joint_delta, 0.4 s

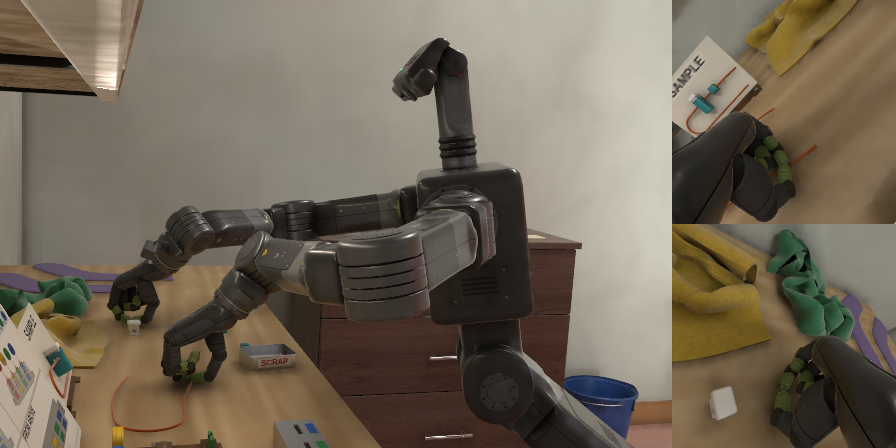R joints 88 8 -82 73 -142 84 -100, 648 -3 -1, 5 -1 -100, 96 -26 5, 0, tips 18 35 106, 19 54 108, 6 44 69, -10 40 61, -21 39 55. L joints 91 75 -93 132 45 -71 75, 445 295 -3, 0 1 -100, -99 -15 0, 0, tips 17 -40 107, 19 -52 108, 6 -43 74, -10 -40 66, -21 -39 60. Torso joints 178. Camera 136 1399 390, 9 -99 -12, -99 -10 5

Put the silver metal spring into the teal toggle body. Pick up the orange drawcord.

R524501511508519522490500t501504499i500496498m500500497r500501497l500501498 L502502502502506497497501t501495497i501504497m500500497r500500497l501500497
